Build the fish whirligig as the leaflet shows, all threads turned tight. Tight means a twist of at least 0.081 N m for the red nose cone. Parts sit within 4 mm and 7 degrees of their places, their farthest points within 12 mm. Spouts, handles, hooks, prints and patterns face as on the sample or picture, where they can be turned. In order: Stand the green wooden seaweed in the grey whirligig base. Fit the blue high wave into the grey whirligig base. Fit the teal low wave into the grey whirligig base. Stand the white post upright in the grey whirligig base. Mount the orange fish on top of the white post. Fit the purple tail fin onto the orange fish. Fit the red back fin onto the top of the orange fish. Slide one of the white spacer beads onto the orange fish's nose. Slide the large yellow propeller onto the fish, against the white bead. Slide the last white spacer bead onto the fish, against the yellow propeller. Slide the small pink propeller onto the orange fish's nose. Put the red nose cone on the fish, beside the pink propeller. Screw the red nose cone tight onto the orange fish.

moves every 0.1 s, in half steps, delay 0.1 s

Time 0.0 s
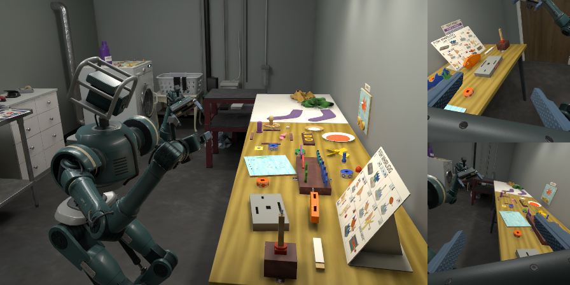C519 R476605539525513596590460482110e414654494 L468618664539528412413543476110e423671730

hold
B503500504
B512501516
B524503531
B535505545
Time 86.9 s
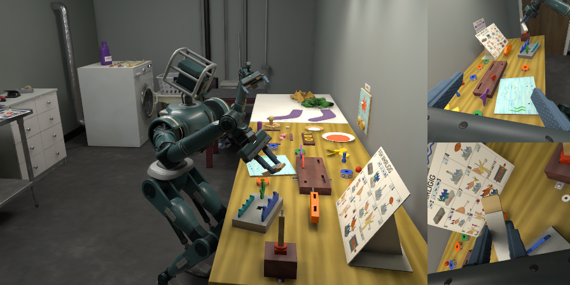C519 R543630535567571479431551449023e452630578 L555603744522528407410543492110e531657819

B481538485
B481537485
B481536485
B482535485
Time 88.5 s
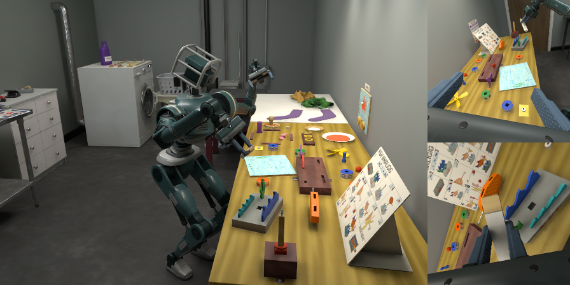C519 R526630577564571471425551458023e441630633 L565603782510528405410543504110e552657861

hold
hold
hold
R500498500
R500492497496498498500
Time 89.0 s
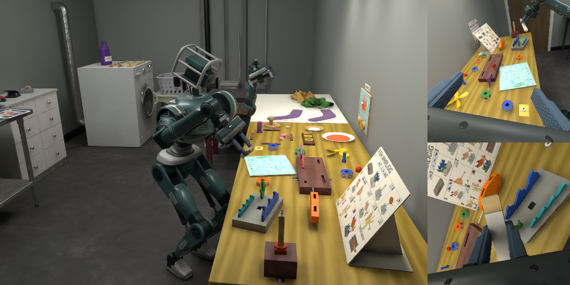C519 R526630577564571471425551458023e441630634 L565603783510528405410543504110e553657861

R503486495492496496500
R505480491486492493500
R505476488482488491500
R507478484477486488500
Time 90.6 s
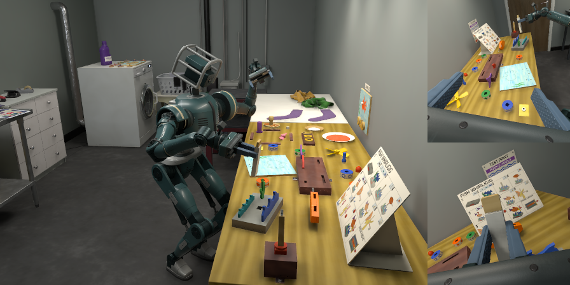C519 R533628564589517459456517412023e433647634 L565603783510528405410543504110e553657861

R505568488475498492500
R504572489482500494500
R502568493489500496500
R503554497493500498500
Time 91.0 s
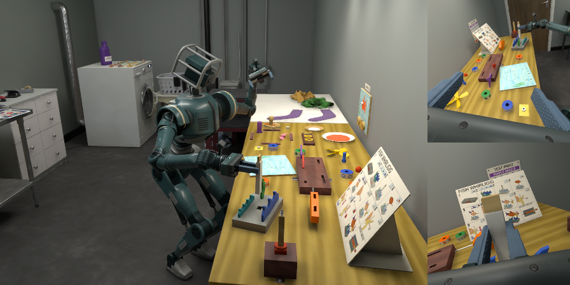C519 R534643561591503458458503409023e434659637 L565603783510528405410543504110e553657861

R502540499
R501526502
R500516500
hold
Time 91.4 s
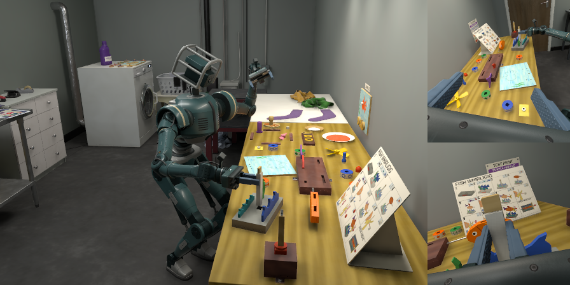C519 R534653560591501458458501409023e436665639 L565603783510528405410543504110e553657861

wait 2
R500500500
R502502499
R502506499498502501500
R502508499
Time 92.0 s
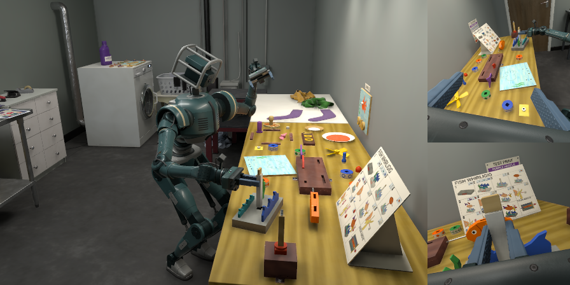C519 R534654560591501458458501409023e437666639 L565603783510528405410543504110e553657861

R500510500
R500510500
R500510500
R500512500
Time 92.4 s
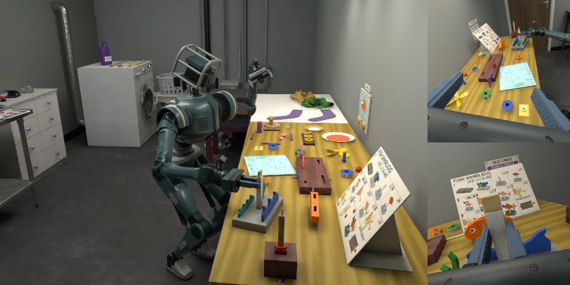C519 R534655560591501458458500409023e437667640 L565603783510528405410543504110e553657861

R502514499
R500500500500500500500
R500498500
hold
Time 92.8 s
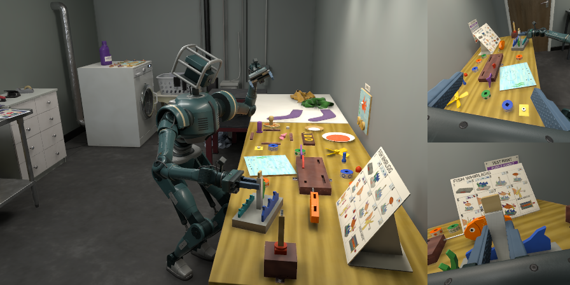C519 R534656560590500457457500410023e437668640 L565603783510528405410543504110e553657861

hold
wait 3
R500500500501500502500
R500504500
R500508500
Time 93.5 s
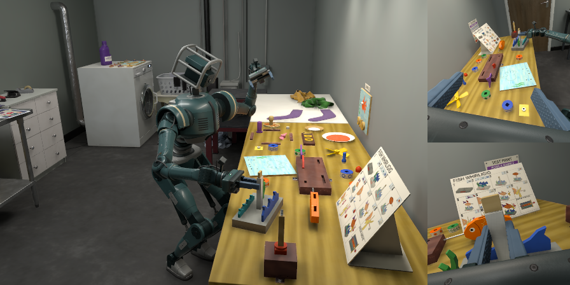C519 R535656560590501457457500409023e437667640 L566603783510528405410543504110e553657861

R500512500
R500516500
R502520499
R502524499
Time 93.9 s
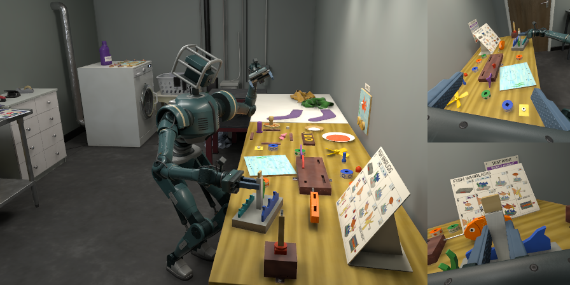C519 R534656560590500457457500410023e437668640 L565603783510528405410543504110e553657861

R502526499
R502528499
R502530499
hold
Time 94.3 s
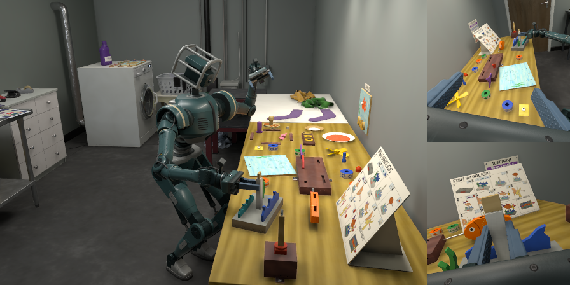C519 R534657560590499457457500410023e438669641 L565603783510528405410543504110e553657861

hold
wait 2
R503526497
R503532497
R503534497
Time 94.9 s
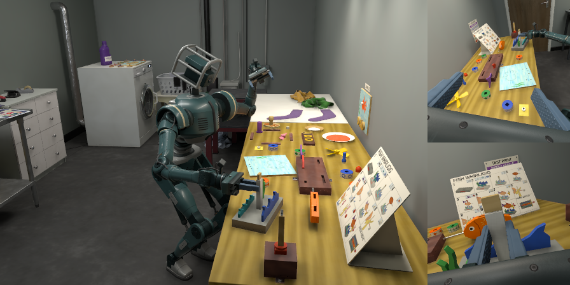C519 R534658560590499457457500410023e438669641 L565603783510528405410543504110e553657861

R503536497
R503536497
R503536497
hold
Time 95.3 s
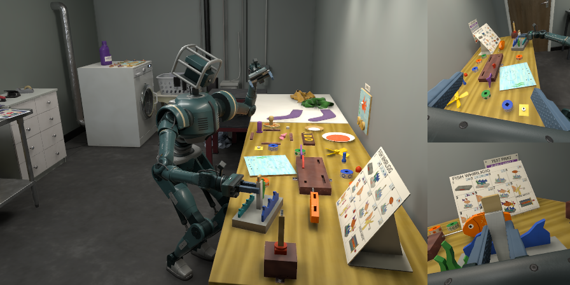C519 R534660560591499458458500409023e439671641 L565603783510528405410543504110e553657861

hold
R503522497
R503516497
hold
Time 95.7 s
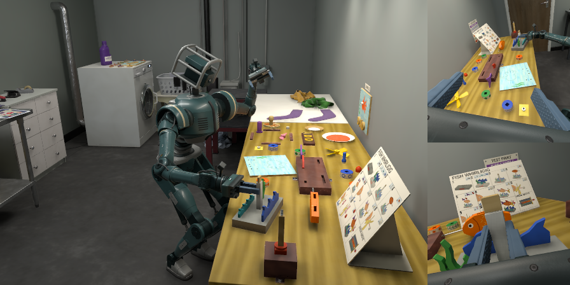C519 R534661560591500458458500409023e439671642 L565603783510528405410543504110e553657861

hold
R502512499
R502508499
hold
hold
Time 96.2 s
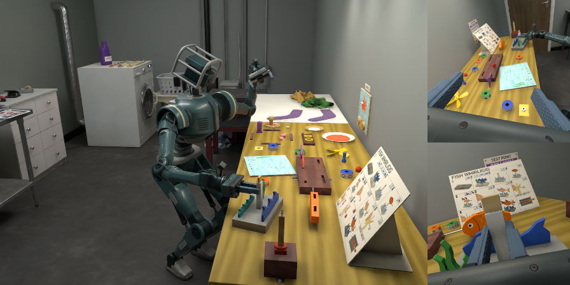C519 R534661560591500458458500409023e438670641 L565603783510528405410543504110e553657861

R502506499
R500504500
hold
R500504500
hold
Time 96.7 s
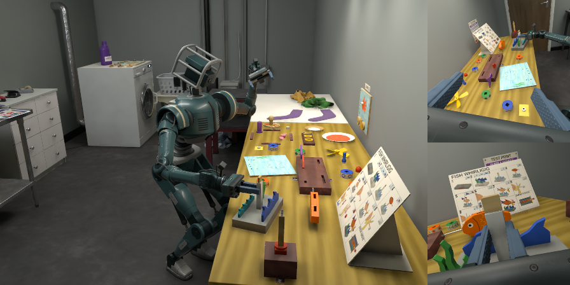C519 R534661560591501457457500409023e438670641 L565603783510528405410543504110e553657861

hold
R500500500
R500498500
R500496500
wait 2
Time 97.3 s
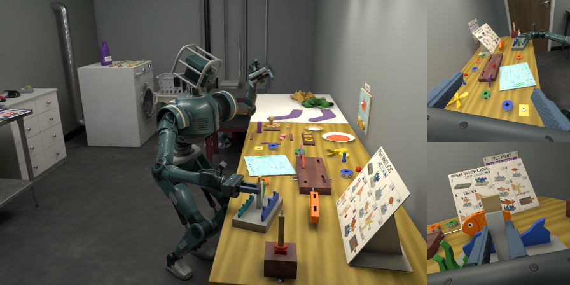C519 R535661560590501457457500409023e438670641 L566603783510528405410543504110e553657861

R500502500
R500508500
hold
hold
